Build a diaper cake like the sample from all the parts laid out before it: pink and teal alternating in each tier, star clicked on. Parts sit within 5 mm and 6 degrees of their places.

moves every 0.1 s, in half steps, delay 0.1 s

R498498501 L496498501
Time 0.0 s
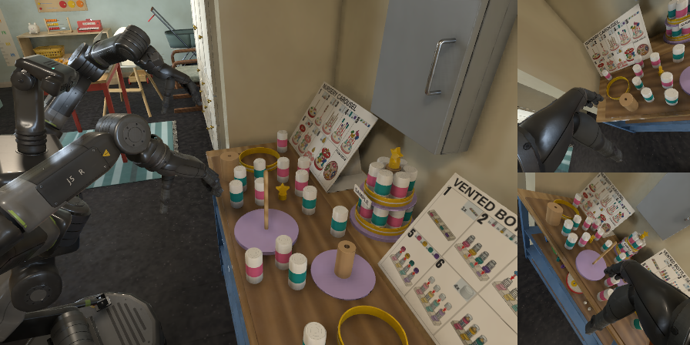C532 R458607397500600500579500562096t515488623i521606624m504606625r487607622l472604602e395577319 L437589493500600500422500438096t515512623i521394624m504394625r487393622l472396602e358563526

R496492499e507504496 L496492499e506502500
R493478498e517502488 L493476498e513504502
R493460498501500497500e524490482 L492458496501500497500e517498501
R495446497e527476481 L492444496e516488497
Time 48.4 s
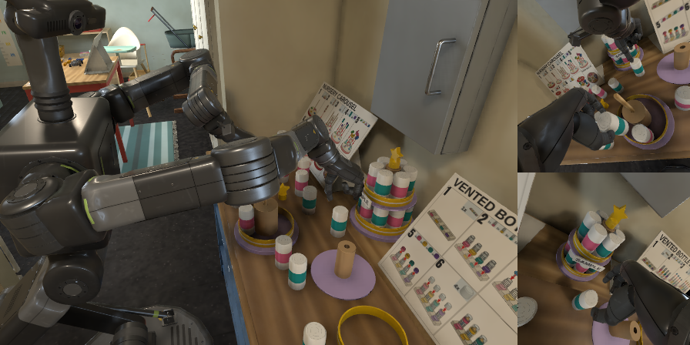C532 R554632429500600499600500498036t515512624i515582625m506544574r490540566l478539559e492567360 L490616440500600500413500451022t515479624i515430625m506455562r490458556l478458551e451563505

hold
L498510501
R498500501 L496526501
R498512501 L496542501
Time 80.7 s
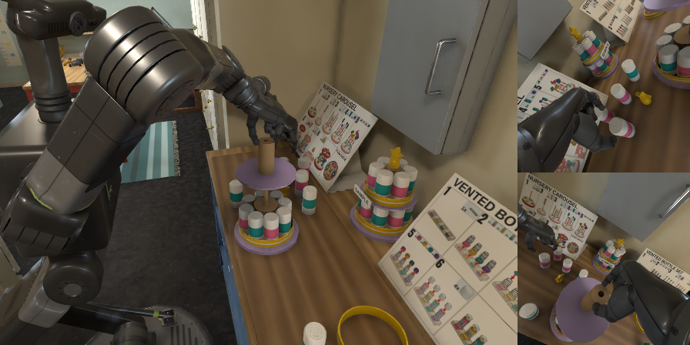C532 R502590432496599517597500524022t516521624i515571625m507545562r490543556l478542551e467523342 L518632500500600500414500551035t515488625i515419625m507456575r490460566l478461559e423578532

R499514496
R499508496
hold
hold
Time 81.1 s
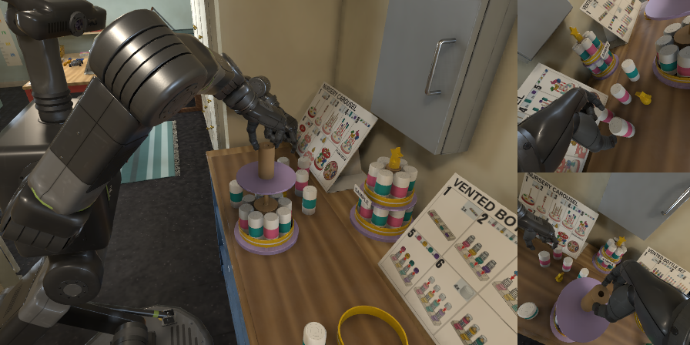C532 R502593432496599517597500524022t516521624i515571625m507545562r490543556l478542551e468523342 L518632500500600500414500551035t515488625i515419625m507456575r490460566l478461559e423578532

R497510497e501498504
R499526496e507502508
R499548498e515510514
R499566498e521518519
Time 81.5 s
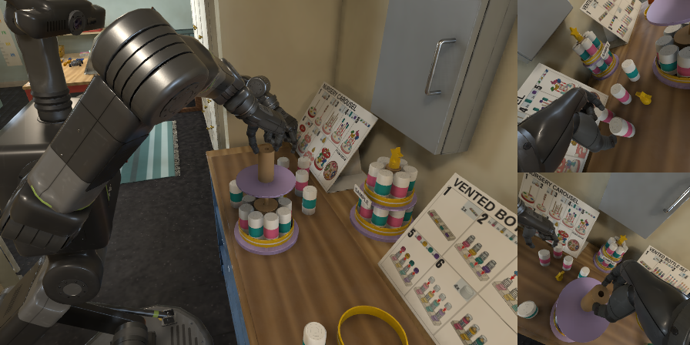C532 R502596432496599517597500524022t516521624i515571625m507545562r490543556l478542551e468523343 L518632500500600500414500551035t515488625i515419625m507456575r490460566l478461559e423578532

R499574498e523522520
R499572496t500520495i503480494e523522520
R499558496e520520517
R499542496e517516513
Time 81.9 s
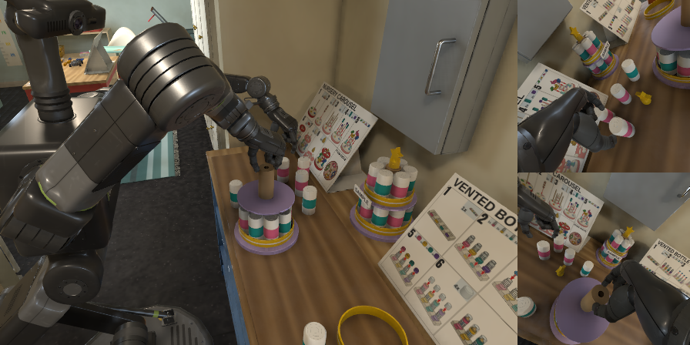C532 R502612432496599516597500524023t516520624i515570625m507545562r490543556l478542551e473528347 L518632500500600500414500551035t515488625i515419625m507456575r490460566l478461559e423578532

R499530496e512514511
R499524496t500516497i502486497e509510510
R499518496t500505499i501495499
Rt501500500i500501500
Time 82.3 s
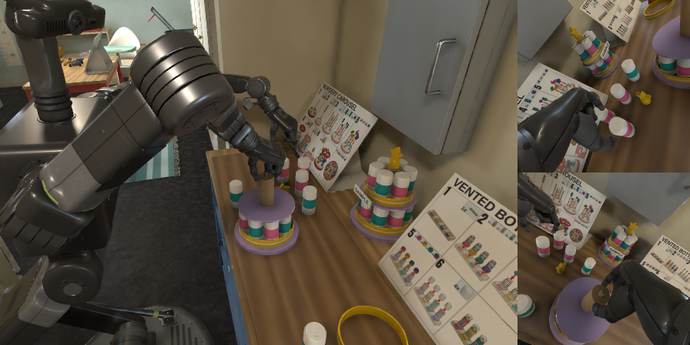C532 R502616432497598517597499524024t516519624i515570625m507545562r490543556l478542551e475530349 L518632500500600500414500551035t515488625i515419625m507456575r490460566l478461559e423578532

Rt500499500i500501500
Rt500498500i500502500
Rt500498500i500502500
Rt500496500i500506500m500499502r500499502l500499501 L497496497500500500500
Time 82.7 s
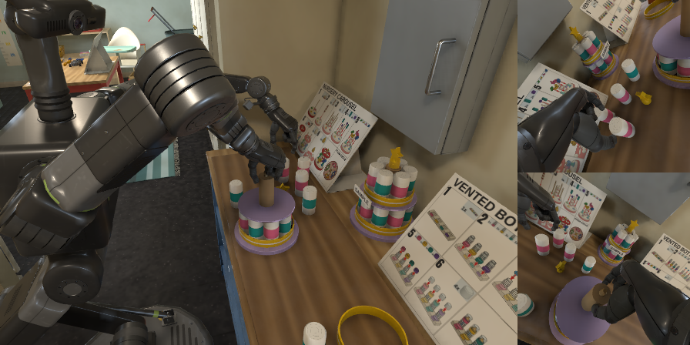C532 R503618432496599517597500524027t516517624i515573625m507545562r490543556l478542551e475530349 L518632500500600500414500551035t515488625i515419625m507456575r490460566l478461559e423578532

Rt499496500m500499506
R497496499t499499500i500504500m500500507r500500505l501498505
Rm500500506r500499504l501499503
Rm500500506r500499507l501499506
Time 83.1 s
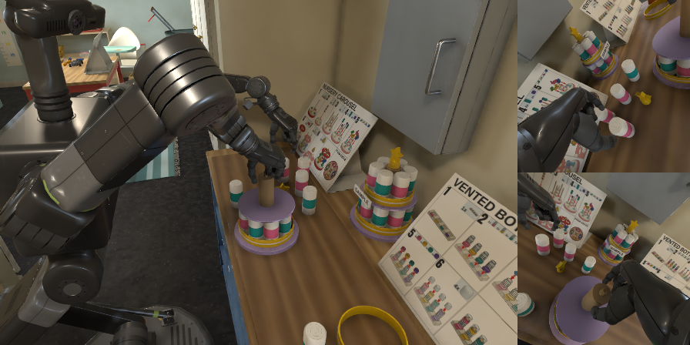C532 R502618432496599517597500524032t515514624i515578625m507545569r490542560l478540554e475530349 L518632500500600500414500551035t515488625i515419625m507456575r490460566l478461559e423578532

Rt500501500m500499505
Rr500499504l500499504
Rr500500502
R499496496
R499482496
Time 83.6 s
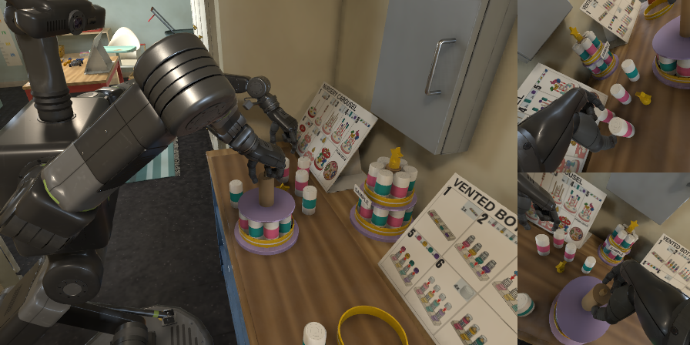C532 R502617432496599517597500524031t515515624i515578625m507543574r490540566l478539559e475530349 L518632500500600500414500551035t515488625i515419625m507456575r490460566l478461559e423578532

R500468494
R506460479500504500500 L497496499
R516470457497510499500
R528494430495518497500e503512449
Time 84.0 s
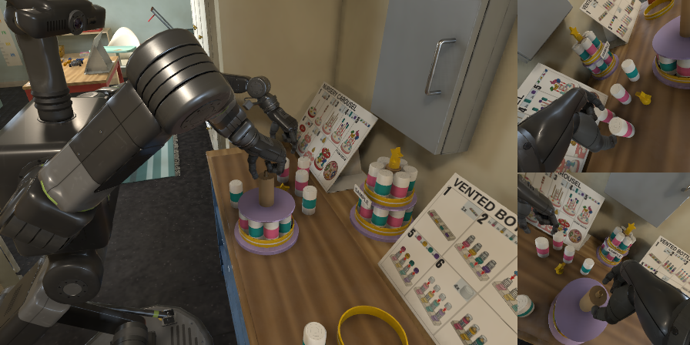C532 R503612430497599517598500522031t515515624i515578625m507543574r490541566l478539559e473528344 L518632501500600500414500551035t515488625i515419625m507456575r490460566l478461559e423578532

R538518408492524496500e517536436
R545532397492526494500e524552429
R546534395492526494500e521558428
R544534396493528492500e519564427
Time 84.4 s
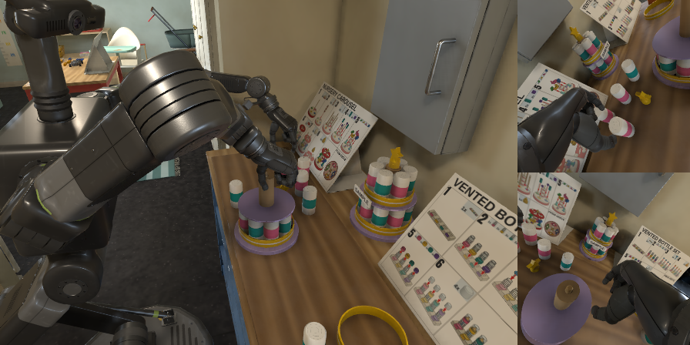C532 R510615415501599513600498509031t515515624i515578625m507543574r490541566l478539559e476534335 L518632500500600500414500551035t515488625i515419625m507456575r490460566l478461559e423578532

R541534397494528494500e514568431
R543534398492528494500e508566432
R545534397492526494500e501562437
R546534399491526492500e498564442
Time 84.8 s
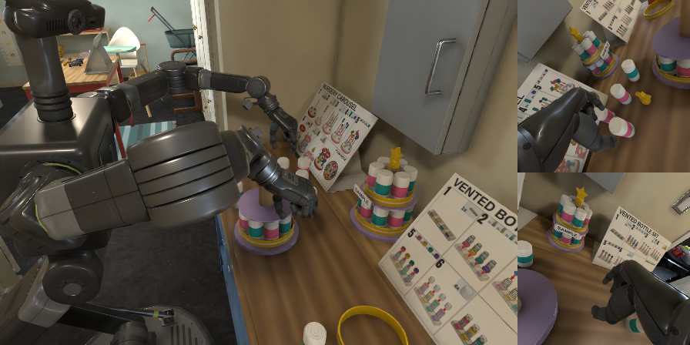C532 R520622395507599507599494490031t515515624i515578625m507543574r490541566l478539559e478546320 L518632500500600500414500551035t515488625i515419625m507456575r490460566l478461559e423578532

R543536398491526492500e494558447
R543536398492528494500e491556451
R543532398492528494500e488550456
R542532403492526494500e488544462
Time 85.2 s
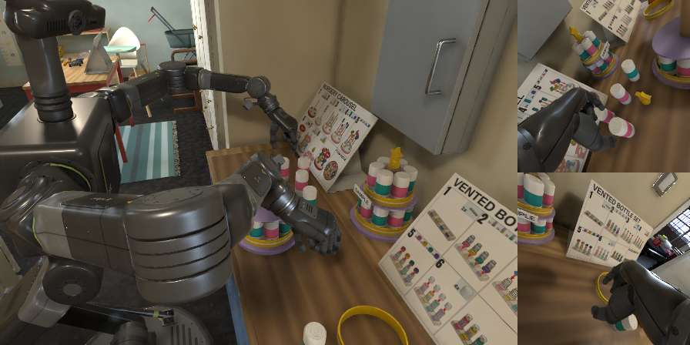C532 R529629375512599500596489473031t515515624i515578625m507543574r490541566l478539559e477558309 L518632500500600500414500551035t515488625i515419625m507456575r490460566l478461559e423578532

R540528409494524494500e490544468
R530524430494518496500
R520516452496512495500
R509508476497506497500
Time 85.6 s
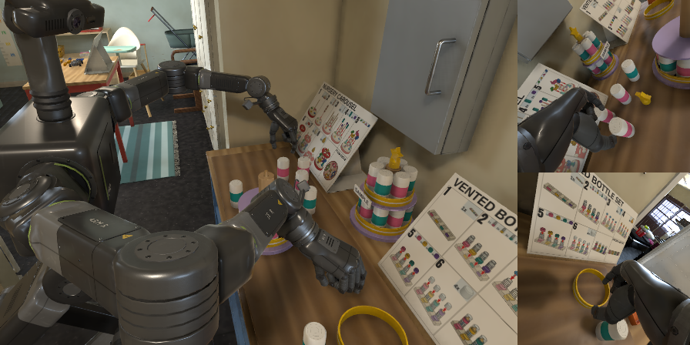C532 R538635356515599493589484458031t515515624i515578625m507543574r490541566l478539559e475567302 L518632500500600500414500551035t515488625i515419625m507456575r490460566l478461559e423578532

hold
hold
hold
hold
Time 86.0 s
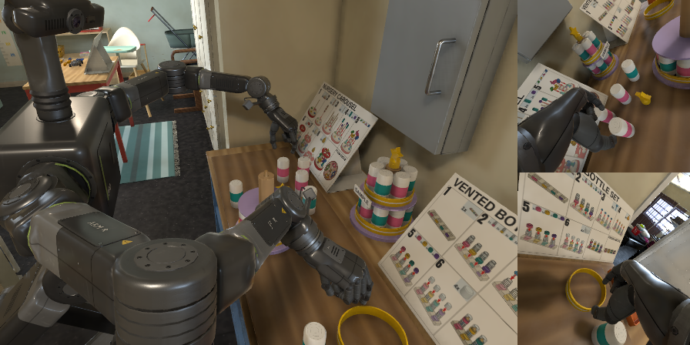C532 R539636354516598492588483457031t515515624i515578625m507543574r490541566l478539559e474567302 L518632500500600500414500551035t515488625i515419625m507456575r490460566l478461559e423578532

hold
R497496503
hold
hold
hold
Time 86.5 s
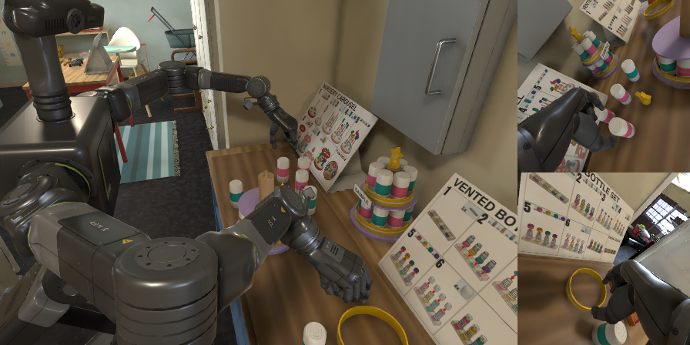C532 R539636354516598492588483457031t515515624i515578625m507543574r490541566l478539559e475567302 L518632500500600500414500551035t515488625i515419625m507456575r490460566l478461559e423578532

hold
Rt500497500i501505501m499500504
Rt500489502i503511502m499502521
Rt500480500i506521500m498522542
Rt500478498i506521498m500555544
Rt500484497i506513498m500554528
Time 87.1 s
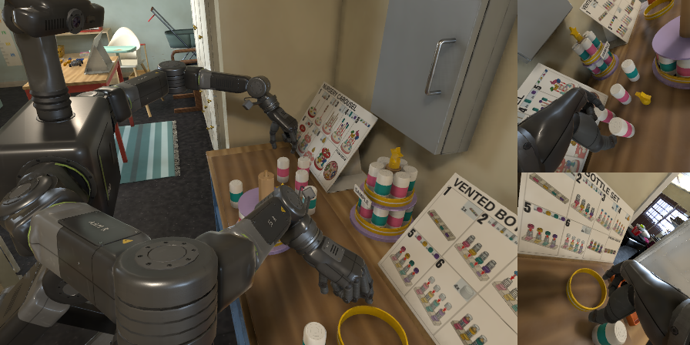C532 R539636354516598492588483457058t515500625i519595627m505553608r490541566l478539559e475567302 L518632500500600500414500551035t515488625i515419625m507456575r490460566l478461559e423578532

Rt500491498i504508498m502540508
Ri502503499m501518500
hold
hold
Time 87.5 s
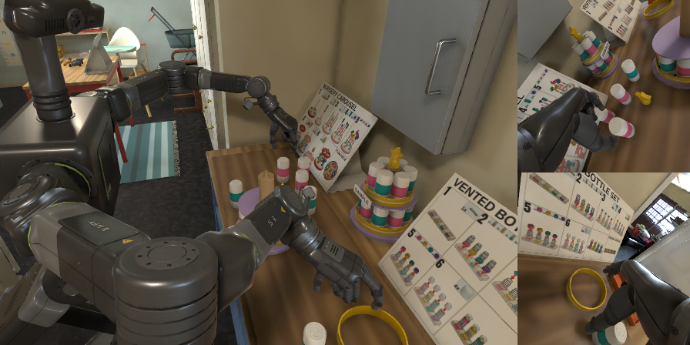C532 R539636354516598492588483457096t515488623i524605624m506606625r490541566l478539559e475567302 L518632500500600500414500551035t515488625i515419625m507456575r490460566l478461559e423578532

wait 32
Rt500502501i500499501m500499500
R498504501t500511501i500489501m500493500
R498510501t500516501i500484501m500488500
R497514499m500487500
R499514498t500511500i500490500m500487500
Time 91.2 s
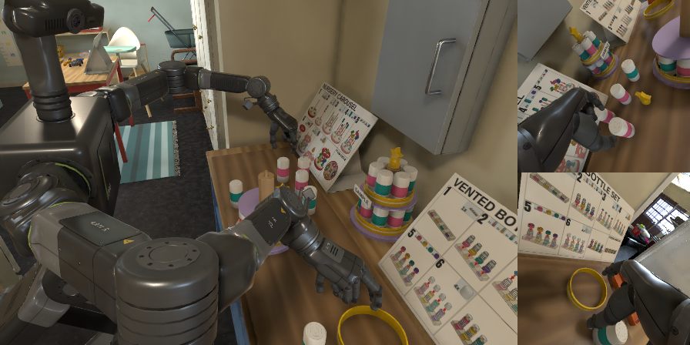C532 R539637355516598492588483457079t515501624i524592625m506597625r490541566l478539559e475568302 L518632500500600500414500551035t515488625i515419625m507456575r490460566l478461559e423578532

R499514498t500512500i500488500m500488500
R498514501t500514500i500487500m500488500
R497514499t500512500i500488500m500488500
R497514499t500510500i500488500m500488500
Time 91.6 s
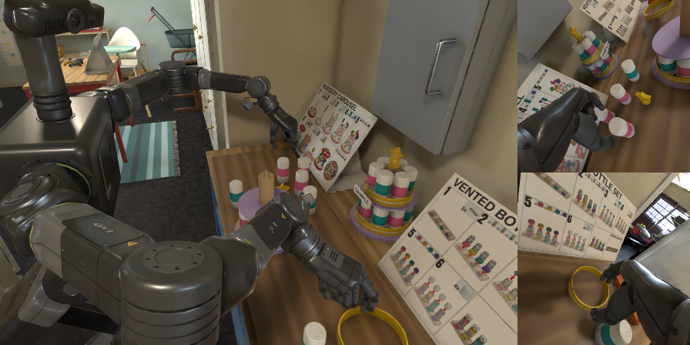C532 R539640354516598492588483457054t515513624i524580625m506584625r490541566l478539559e475569302 L518632500500600500414500551035t515488625i515419625m507456575r490460566l478461559e423578532

R497512499t500509500i500488500m500488500
R498512501t500509500i500495500m500488500
R498514501t500505500i500495500m500495500
R497514499t500503500m500495500
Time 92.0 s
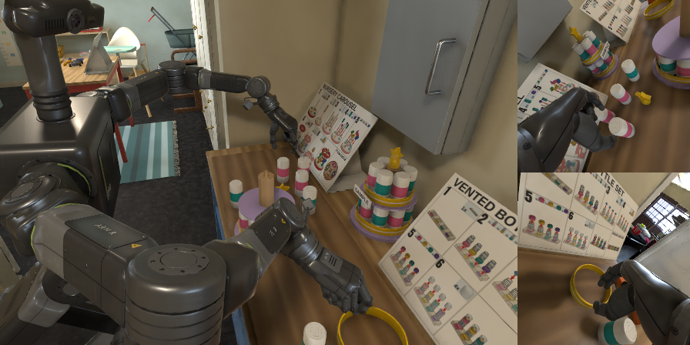C532 R539643354516598492588483457028t515525624i524567625m506569625r490541566l478539559e476571303 L518632500500600500414500551035t515488625i515419625m507456575r490460566l478461559e423578532

R499514498i500499500m500499500
R499512498t501508498i499496499m500495499r500500499l501500499
R498514501t500501500i500499500m501500500r500499500l501500500
R497514499t500506498i500496499m500497499r500500499l501500499
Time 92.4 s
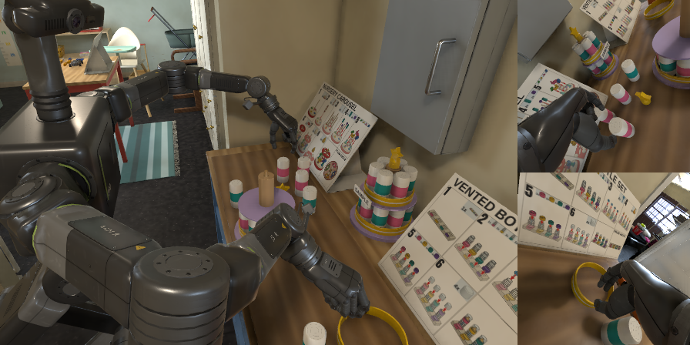C532 R539646354516598492588482457020t515529624i524564625m506564625r490541566l478539559e477572303 L518632500500600500414500551035t515488625i515419625m507456575r490460566l478461559e423578532

R497514499t499498501i500501501m500501501r500500501l500500501e507502508
R497512499
R498512501
R498510501i500501500e499516498
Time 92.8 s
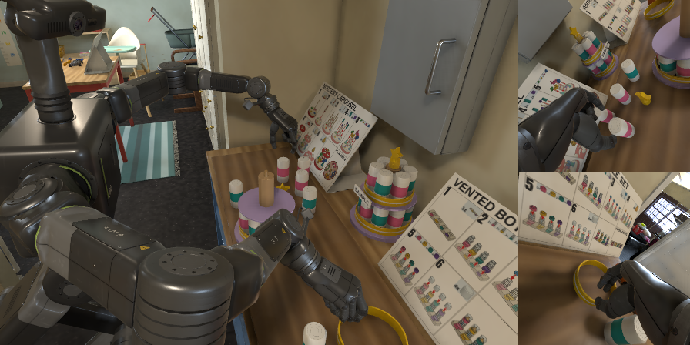C532 R539650354516598492589483457018t515531624i523563626m506564625r490540566l479539559e477573304 L518632500500600500414500551035t515488625i515419625m507456575r490460566l478461559e423579533

R498514501e503522501
R497516499e503522501
R499526498
R499530498t500504500i500496500m500497500
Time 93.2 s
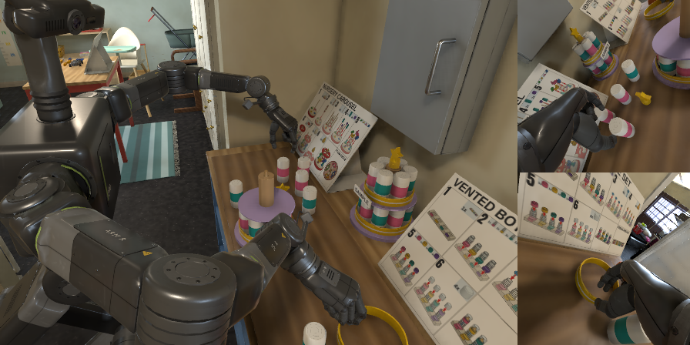C532 R539653354516598492589483457020t515529625i523564626m506564626r490540566l479539560e478576304 L518632500500600500414500551035t515488625i515419625m507456575r490460566l478461559e423578532

R498536501t500506500i500494500m500494500
R498536501i500494500
R498522501t500505500i500493500m500494500
Rt500505500i500494500m500494500
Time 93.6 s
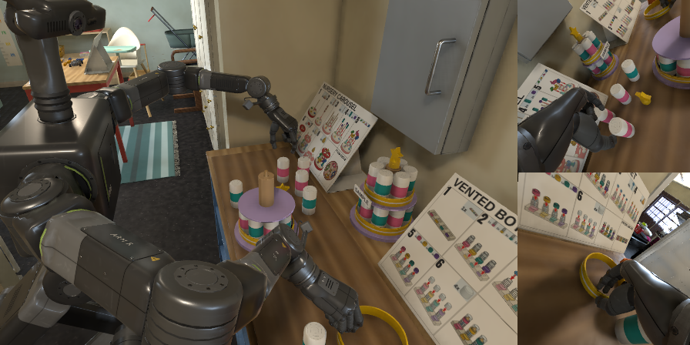C532 R539660354516598492589483457009t515535625i523558626m506558626r490540566l479539560e479581305 L518632500500600500414500551035t515488625i515419625m507456575r490460566l478461559e423578532

Rt500505500i500493500m500494500
R497498499t500505499i500495499m500495499
Rt501505498m500497498
Rt502514494i498493496m500494496r500500497l500500498
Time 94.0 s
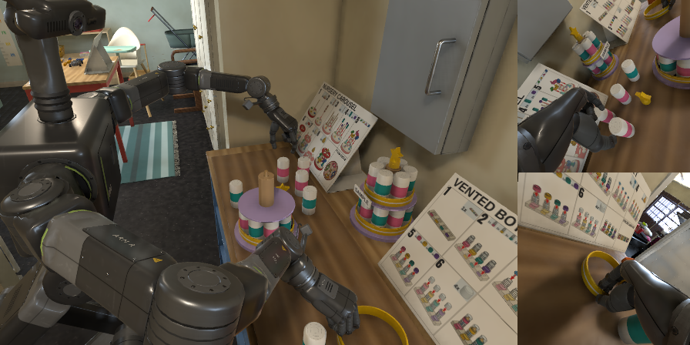C532 R539661354516598492588482457001t515538625i524553626m506553626r490540566l479539560e479581305 L518632500500600500414500551035t515488625i515419625m507456575r490460566l478461559e423578532

Rt503522491i497490495m499491495l501500497
R499498498t503523490i497489495m499490494r500500497
Rr500500497l501501497
Rt503521491r500500497
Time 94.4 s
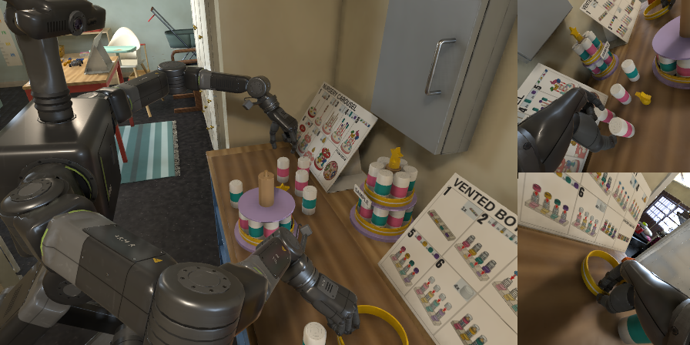C532 R539661354516598492588483457000t515540624i524553625m507553625r490540563l479539557e479581305 L518632500500600500414500551035t515488625i515419625m507456575r490460566l478461559e423578532

Rm499490495r500500497l500500498
Rr500500497l500500498
R498498501
Rr500501497l500501498
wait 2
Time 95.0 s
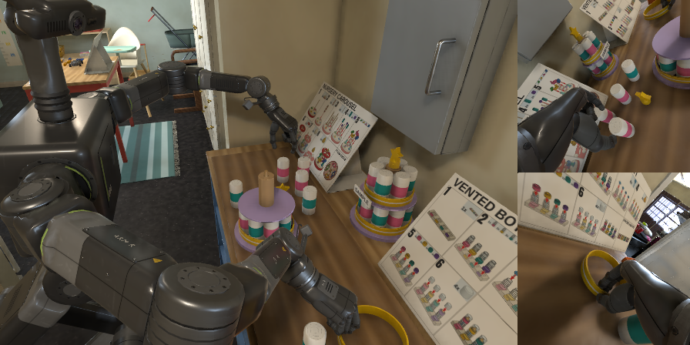C532 R539661354516598492588483457000t515540624i524553625m507553625r490541558l479540553e479581305 L518632500500600500414500551035t515488625i515419625m507456575r490460566l478461559e423578532

Rr500501498l500501498
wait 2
Rr499502499
hold
R497490499
R497474499
R490454509500498500500
